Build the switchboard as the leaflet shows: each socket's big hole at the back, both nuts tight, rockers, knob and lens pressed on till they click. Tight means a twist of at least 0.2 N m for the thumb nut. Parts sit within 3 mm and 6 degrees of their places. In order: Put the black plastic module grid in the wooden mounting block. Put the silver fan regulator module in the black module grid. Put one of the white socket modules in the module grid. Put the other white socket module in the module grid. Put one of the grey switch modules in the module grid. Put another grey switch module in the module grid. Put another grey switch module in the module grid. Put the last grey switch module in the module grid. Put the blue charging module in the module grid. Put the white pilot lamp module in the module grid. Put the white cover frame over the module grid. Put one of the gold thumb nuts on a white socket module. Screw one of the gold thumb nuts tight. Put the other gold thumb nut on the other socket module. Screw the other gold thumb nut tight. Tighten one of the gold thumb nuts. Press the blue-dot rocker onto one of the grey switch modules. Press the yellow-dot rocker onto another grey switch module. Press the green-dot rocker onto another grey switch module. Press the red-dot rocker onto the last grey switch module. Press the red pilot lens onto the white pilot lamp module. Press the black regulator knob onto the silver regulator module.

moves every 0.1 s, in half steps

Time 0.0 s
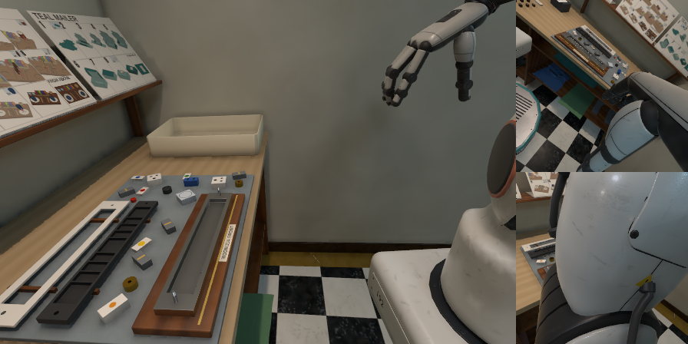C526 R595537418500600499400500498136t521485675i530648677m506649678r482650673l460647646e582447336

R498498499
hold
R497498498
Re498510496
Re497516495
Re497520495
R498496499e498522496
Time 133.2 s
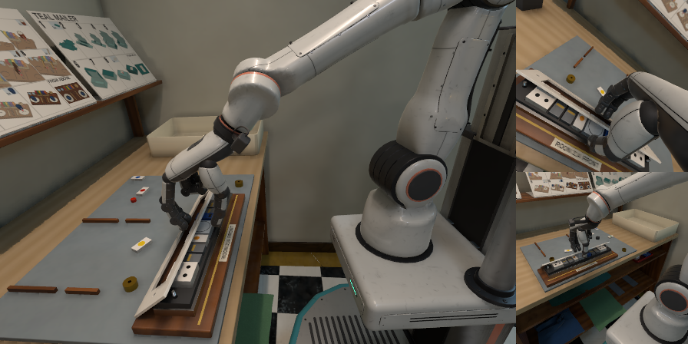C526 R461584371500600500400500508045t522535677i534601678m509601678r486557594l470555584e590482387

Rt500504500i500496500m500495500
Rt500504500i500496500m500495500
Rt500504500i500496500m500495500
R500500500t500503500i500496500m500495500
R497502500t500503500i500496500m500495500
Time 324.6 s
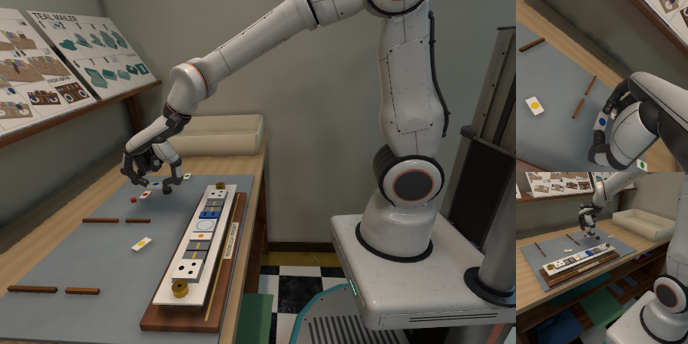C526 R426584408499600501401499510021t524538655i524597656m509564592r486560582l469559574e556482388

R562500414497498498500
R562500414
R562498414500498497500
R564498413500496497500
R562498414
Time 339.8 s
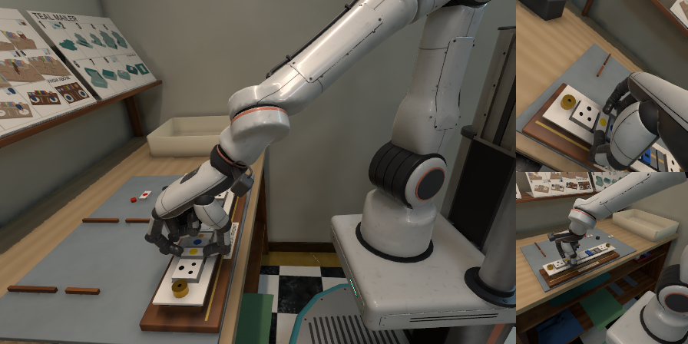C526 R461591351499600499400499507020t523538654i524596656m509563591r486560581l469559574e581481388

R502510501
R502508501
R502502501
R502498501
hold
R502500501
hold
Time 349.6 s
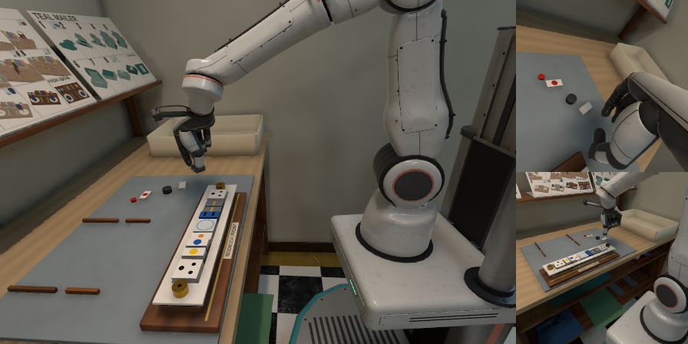C526 R444584434500600501446499584013t524541654i524591657m509561603r486557591l470556583e560481388

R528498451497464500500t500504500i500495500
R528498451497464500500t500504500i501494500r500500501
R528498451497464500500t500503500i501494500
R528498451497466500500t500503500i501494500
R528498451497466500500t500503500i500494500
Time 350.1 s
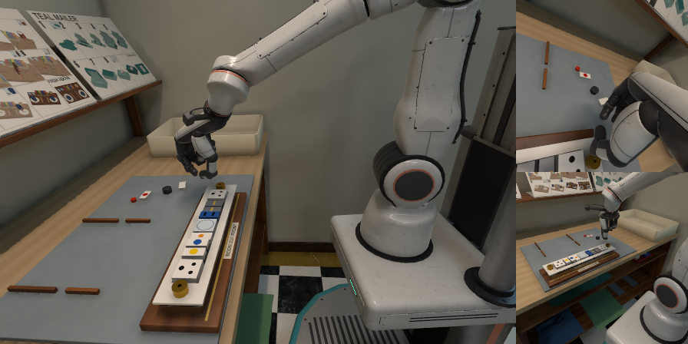C526 R452584419500600501419499559003t524547655i526581657m509561605r486557594l470556585e574481384

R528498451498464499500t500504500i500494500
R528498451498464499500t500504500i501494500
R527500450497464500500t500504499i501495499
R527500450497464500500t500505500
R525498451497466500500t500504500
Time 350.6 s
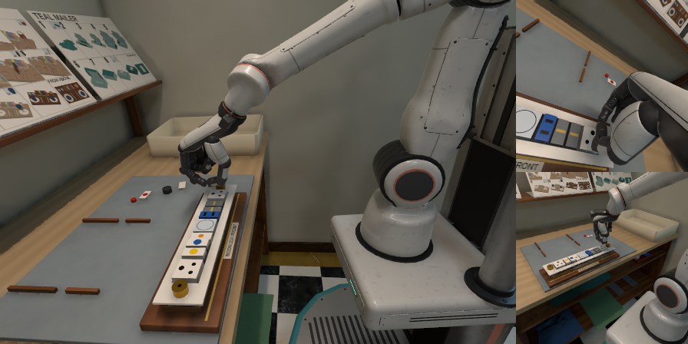C526 R459584405500600502404499528000t524554655i527574657m509561605r486557594l470556585e586482382

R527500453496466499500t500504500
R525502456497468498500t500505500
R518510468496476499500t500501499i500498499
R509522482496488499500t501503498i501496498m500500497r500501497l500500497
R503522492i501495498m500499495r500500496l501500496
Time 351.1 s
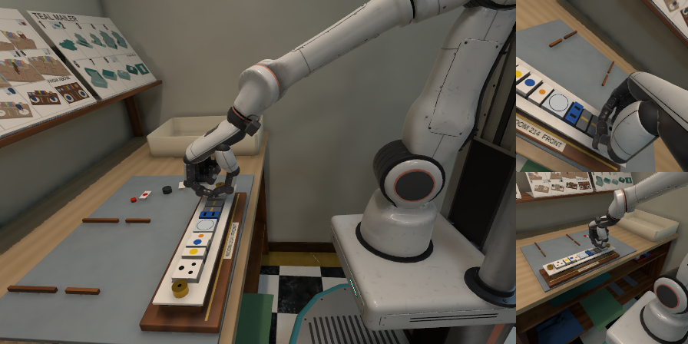C526 R464587396500600501400500507000t524556654i527574657m509561604r486557592l470556583e591483381

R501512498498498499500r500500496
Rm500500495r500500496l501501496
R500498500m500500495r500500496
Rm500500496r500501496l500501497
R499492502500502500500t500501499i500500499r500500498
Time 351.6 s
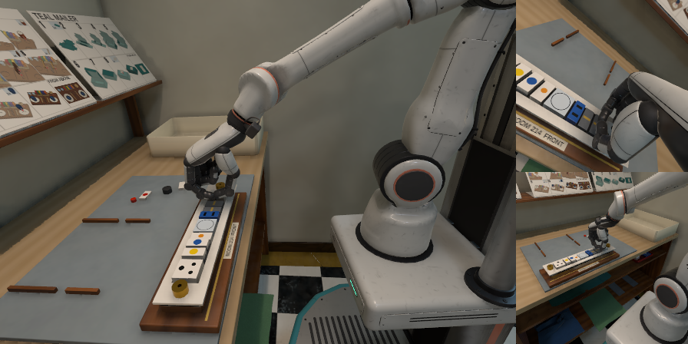C526 R464588396500600500400500507000t524556654i527573657m509561596r486558586l470557577e591483381

R497480508500506500500t499491501i498511500m500500503r500500503l501499502
R490476520500514500500t499480500i496523500m500498505r499501505l501498504
R483486535500524500500t499480499i497519499m500498505r499500505l501497504
R475496544500530500500t499485500i498515500m500500503l500499503
R473500547500534500500m500503505r500500503l500500502
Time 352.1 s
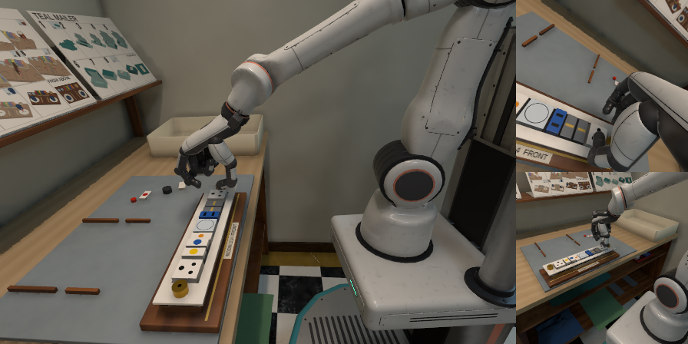C526 R461584403500600500403500523022t523535654i524597656m509559602r486557591l470554582e588482381

R473498550500536500500l500501502
R475500549503536500500r500500502
R473500550503536500500
R472498552503536500500t501500500l500500501
R473498550504534501500
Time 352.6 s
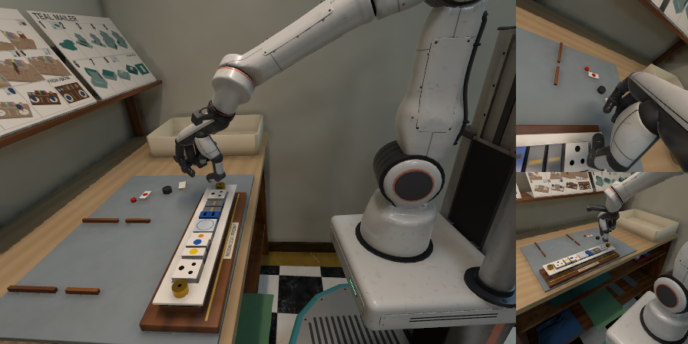C526 R452584418501600499418501557028t523532655i523601657m509562606r486557594l470555585e577481384

R473500550504534501500
R473500550502536501500
R473500550502536501500
R475500549503536500500
R475500549503536500500
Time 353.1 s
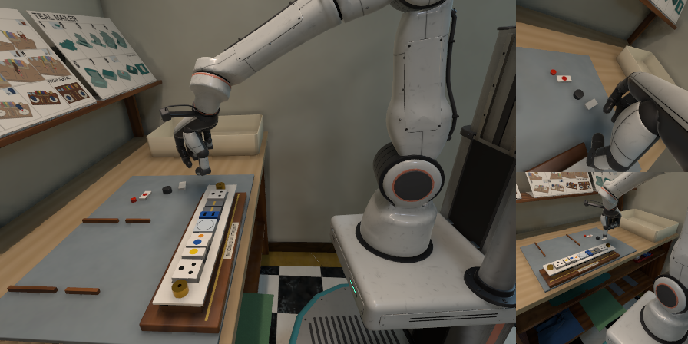C526 R445584431500600499441501581028t523532655i523601657m509562606r486557594l469555585e564481387

R473500550503536500500
R475500549503534500500
R473500550503534500500
R475500549503534500500
R473500550503536500500
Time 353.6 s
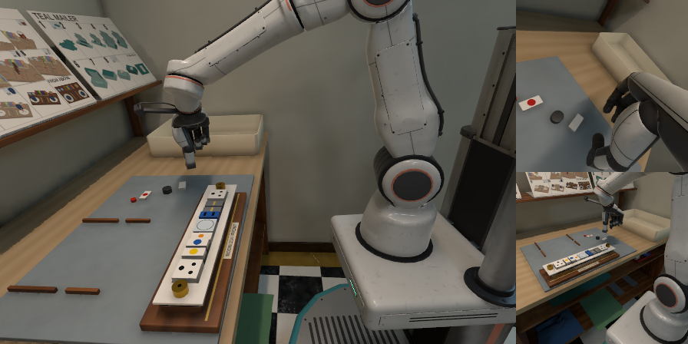C526 R438584443500600499468501595028t523532655i523601657m509562606r486557594l469555585e548484391

R475500549501536498500
R476500547501534498500
R477500546502532501500
R480500538502526501500
R486500527503520500500
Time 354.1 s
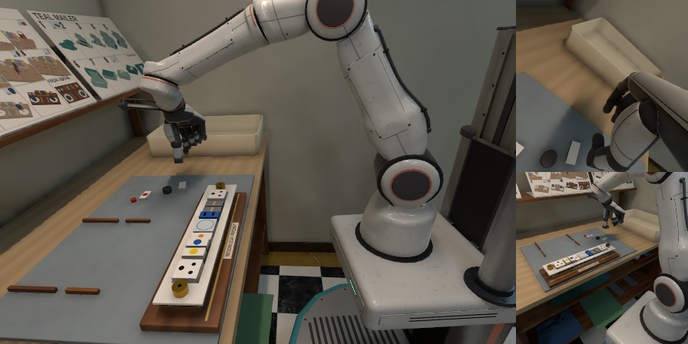C526 R431584457500600499500501600028t523532655i523601657m509562606r486557594l469555585e533491396

R492498517503512500500
hold
R502498501500500500500
hold
hold
R502480497500498503500
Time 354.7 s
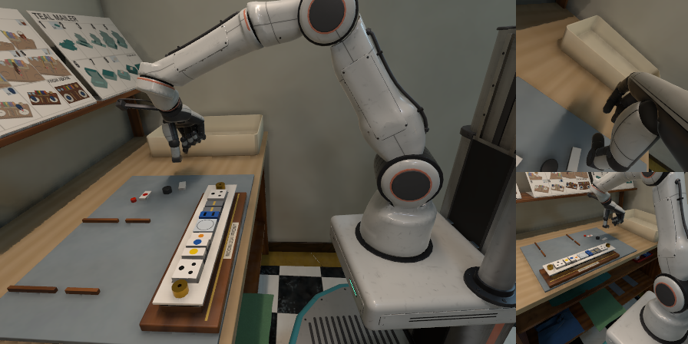C526 R430584458500600500504500600028t523532655i523601657m509562606r486557594l469555585e530492398

R502466491501496506500
R501468476499492514500
R502488461498486522500
R504498452499482527500
R504506450498482529500
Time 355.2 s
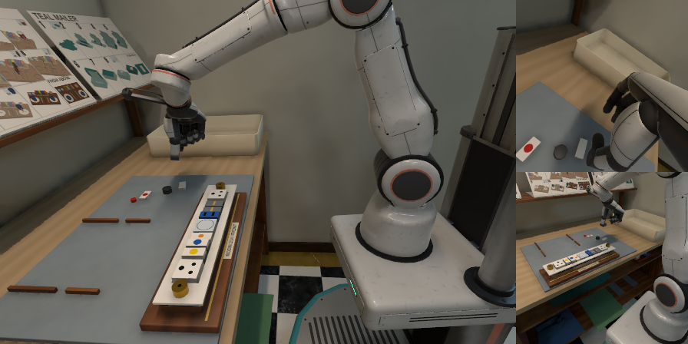C526 R429580449483599498492500600028t524532655i523601657m509562606r486557594l469555585e541486393

R503526454497484526500
R504546465498488519500
R503560480499492512500
R502560491
R501554498
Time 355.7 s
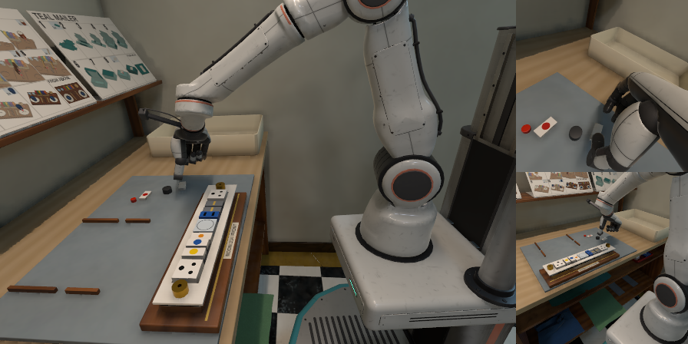C526 R429593443472596495484500599028t524532655i523601657m509562606r486557594l469555585e547484391

R502540501
R504522501
hold
hold
hold
R502510501
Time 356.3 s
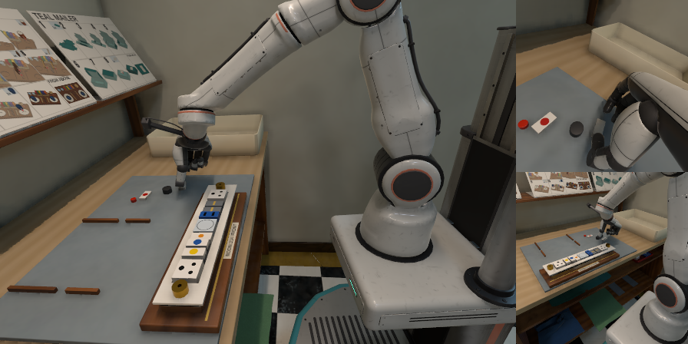C526 R429597443471596495484500599028t524532655i523601657m509562606r486557594l469555585e544485392

R502522501499500502500
R503526500
R503522500
R503520500
R500516500
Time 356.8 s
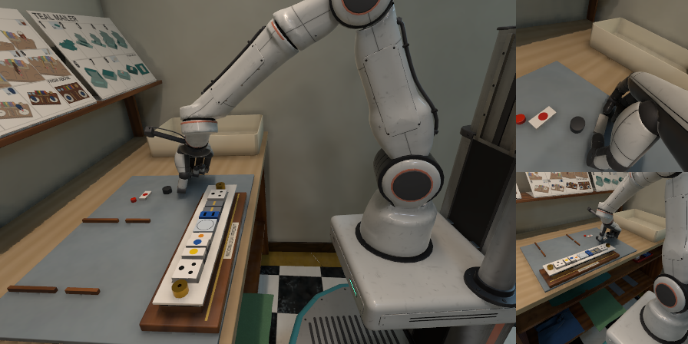C526 R429603443471596495484501599028t524532655i523601657m509562606r486557594l469555585e541486393

R500508500
hold
Ri500501500
hold
Rt500505500i500497500
Rt501507500i501495500
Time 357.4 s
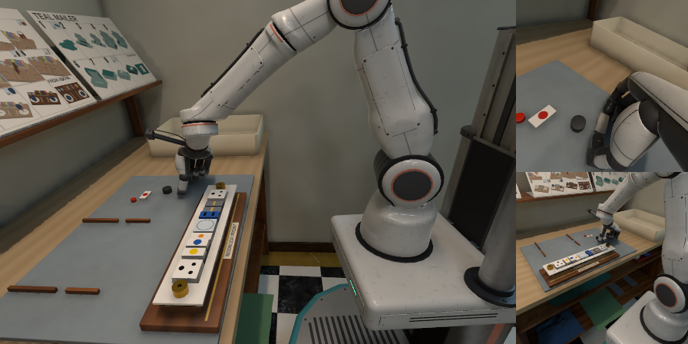C526 R429604443471596495484500599027t524533655i523600656m509562606r486557594l469555585e541487393

hold
Rt500504500i500495500
Rt500499500i500499500m500500499
Rt499501499i500497499m500500496r500500497l501501497
Rt500502499m500499495r500500496l501501496
Rt500504499i501496499m500500495r500500496
R503496500m500500495r500500496l501501496
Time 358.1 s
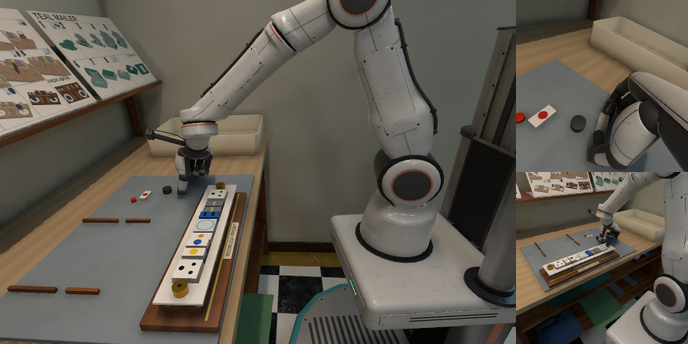C526 R429605443471596495484500599020t524537654i524596656m509561600r486557590l470556581e541487393

R503490500m500500496r500500496
R500484500m500500496r500501496l500501497
R500480500t500504499m500500496r500501496l500501497
R500474500m500501496r500501496l500501497
R500470500501500498500t500502499i500498500m500501499r500502498l500500499
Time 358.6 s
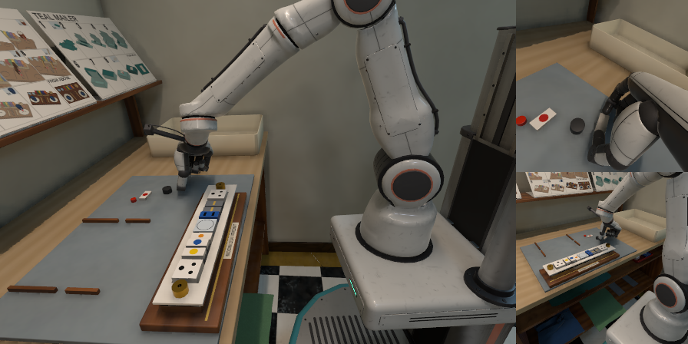C526 R429601443471596495484500599020t524538655i525595656m509562593r486558584l469558576e543486393

R500476500502500491500m500500501r499501500l500500501
R500484500502500484500m500500503r500500502
R498488499504500478500l501499502
R497490498504500472500
R496492499503500470500
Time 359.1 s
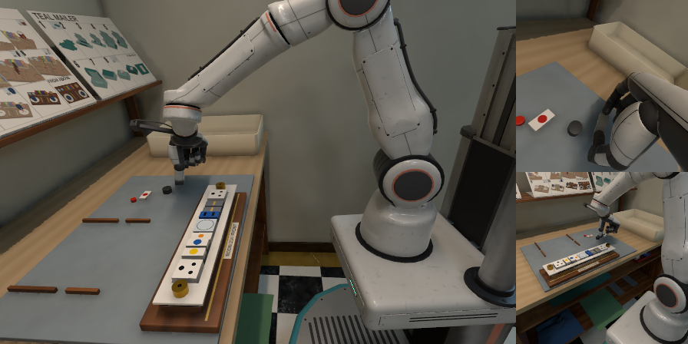C526 R429596443486599498484500599020t524537654i524595656m509563596r486559585l470557577e539487393

R494494501504500465500t501503499
R496496499506498464500t501504499i500497499l500501499
R494498498506498464500m500500499r499501499
R496498499506500464500i500496499m500500498r499501498l500501498
R496500499507500462500m500500497r500501497
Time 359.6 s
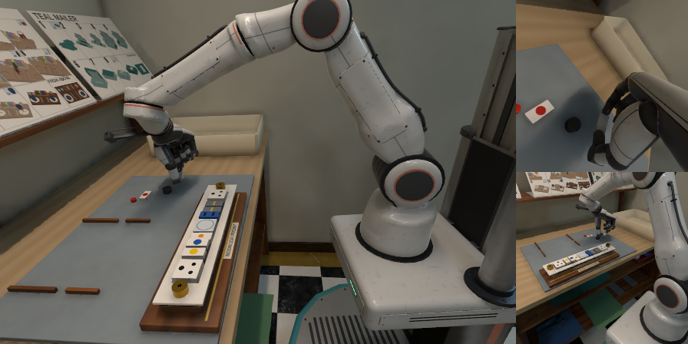C526 R430595443520598503484500599020t524538655i524595656m509563595r486559584l469558576e523496394

R497502498507500462500l501500498
R497504500506500464500m500501498
R497504500506500464500
R497504500507498462500
R497506500507498462500
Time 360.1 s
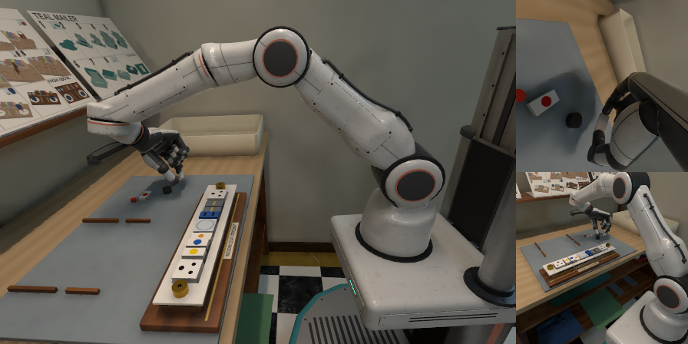C526 R430595443551586508484500599020t524538655i524595656m509564592r486560582l470558574e506510394

R497508500507500462500
R499510502506500464500
R500510500506500464500
R500512500506500467500
R500516500505500471500
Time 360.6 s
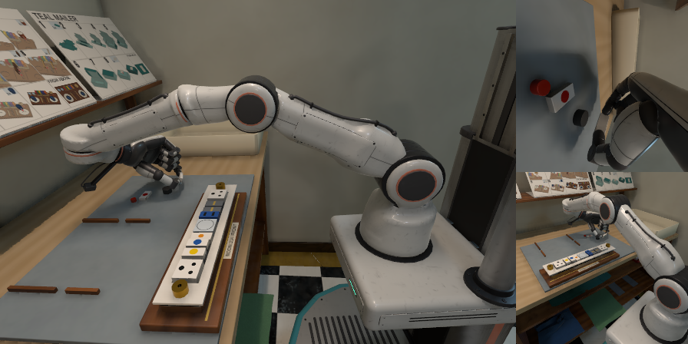C526 R430597443576564512484500599020t524538655i524595656m509564592r486560582l470558574e492532394

R502516501503500480500
R503518502503500487500
R503518502i500497499l500501500
R504520501t500503499i500498499m500499501r499500501l500500501
Rm500499503r499500502l501499502
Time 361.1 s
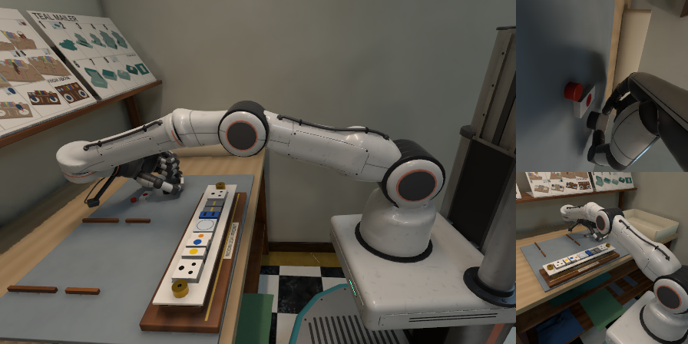C526 R431601443582556513484500599020t524538655i524595656m509563592r486560582l469558575e488542394

R502502501m500499503r500499502l501499502
Rm500500503r500499502l501499502
hold
R503498500t500502500
Rt500501500i500499500m500500499
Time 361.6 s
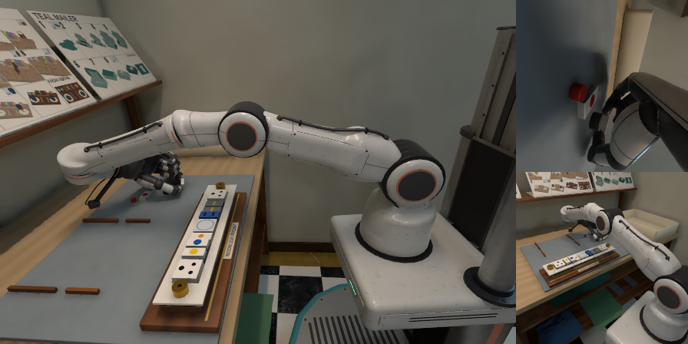C526 R431602443582556513484500599020t524537655i524595656m509563596r486558585l470557577e488543394

Rt500499500i500501500r500500499l500501499
Ri500502500
Rt500498500i500502500
Rt500496500i500503500m500500501r500500501l500499501
Rt499496500i499504500m500499505r500500503l500499502
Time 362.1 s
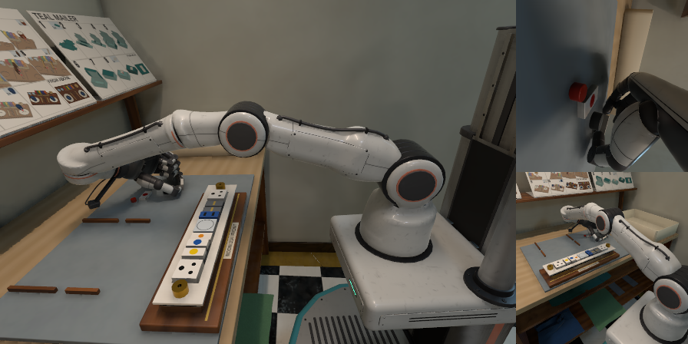C526 R431602443582556513484500599024t524535655i524597656m509563595r486558585l469557577e488543394

Rm500499508r500499507l500500504
Rm500500507r500499507l500501504
Ri500501500m500500504r500499504l501500502
Rm500500502r500500502l501500502
hold
Rm500500501r500500501l500499502
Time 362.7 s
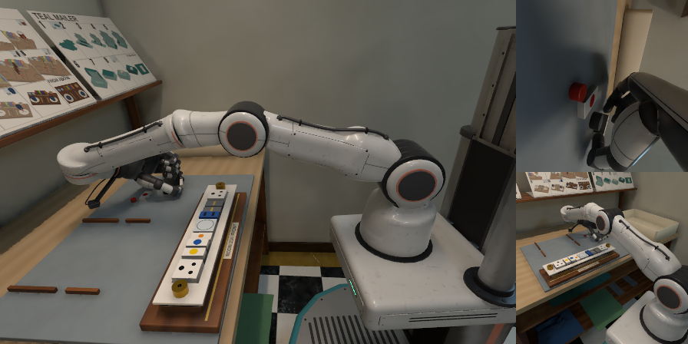C526 R431602443582556513484500599028t523532655i523601656m509562605r486557593l469556583e488543394

hold
hold
R503482500l501499501
R503466500499500502500
R503460500499500512500
R506464502497500520500
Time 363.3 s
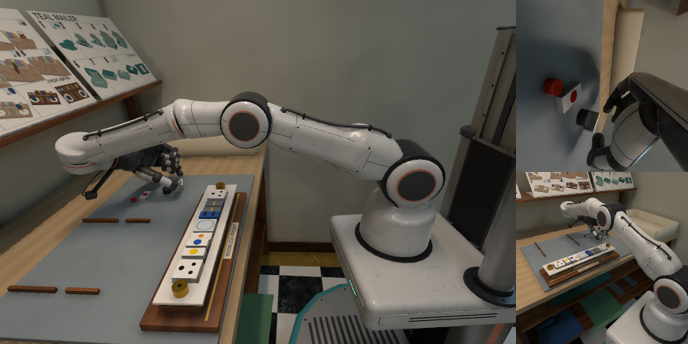C526 R431596443579560513484500599028t523532655i523601656m509562605r486557594l470555584e489538393

R506466502495500529500
R507470501494500536500
R507474501495500539500
R507476501495500539500
R507478501493500538500
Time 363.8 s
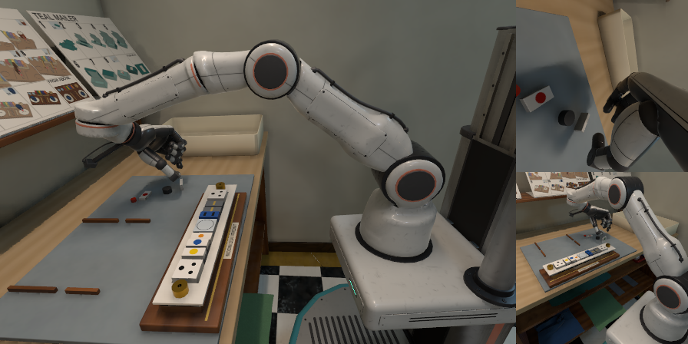C526 R431591443556582509484500599028t523532655i523601656m509562605r486557594l470555584e503514394

R508478499493500538500
R510480500495500539500
R510480500495500539500
R509480502495500539500
R509482502494500536500
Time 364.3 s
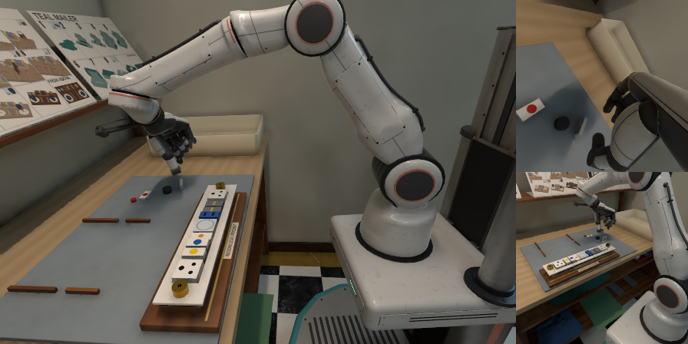C526 R431587443527596505484500599028t523532655i523601656m509562605r486557594l470555584e522496393

R510482500494500536500
R509484502495500532500
R507486501497500526500
R506492499496502518500
R504494498497502510500
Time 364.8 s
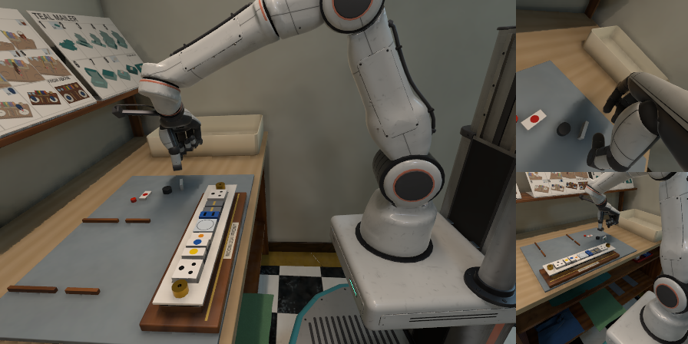C526 R431584443501600500484500599028t523532655i523601656m509562605r486557594l470555584e537488392

hold
R502498501
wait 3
R501498498501498506500
R501498498499496512500
R503498500495494519500
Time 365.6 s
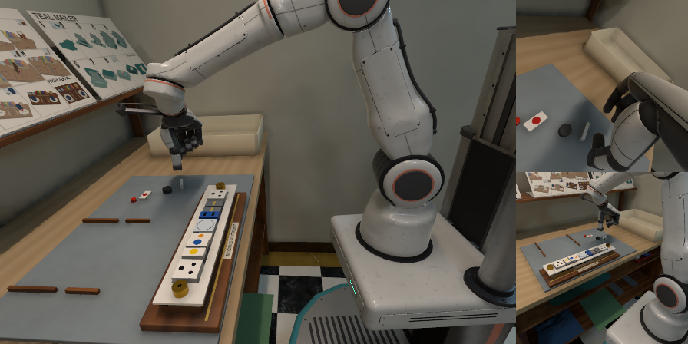C526 R431584443496600499483500598028t523532655i523601656m509562605r486557594l470555584e540487392

R502500501495492526500
R500508500495492529500
R501518498495492529500
R501536498496494522500
R501550498497498510500
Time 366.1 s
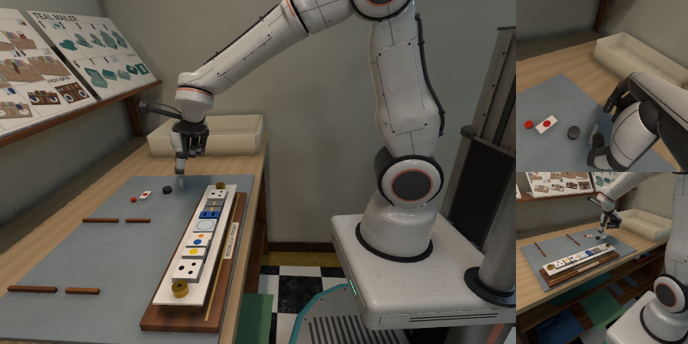C526 R429588442474596493475500597028t523532655i523601656m509562605r486557594l470555584e549484391

R501552498499500504500
R503538500500500503500
R503520500
hold
hold
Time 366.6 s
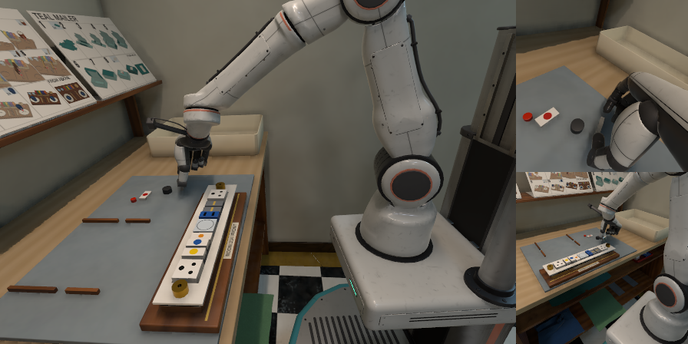C526 R429597442472596493475500597028t523532655i523601656m509562605r486557594l470555584e546485392

hold
R503510502
R503520502
R504524501
R503520500
R503520500
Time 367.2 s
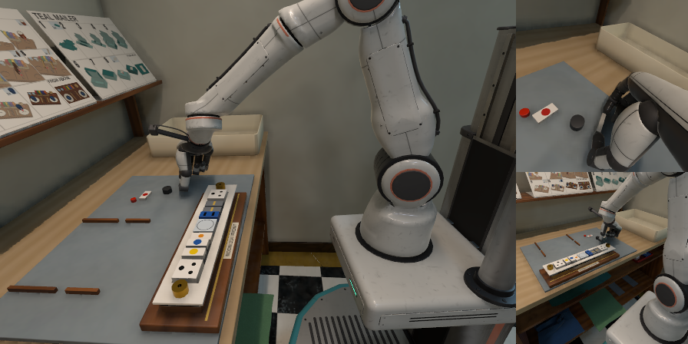C526 R430602442472596493475500597028t523532655i523601656m509562605r486557594l470555584e544485393

R502518501
hold
hold
Rt501505500i500497500
Rt501507500i500495500
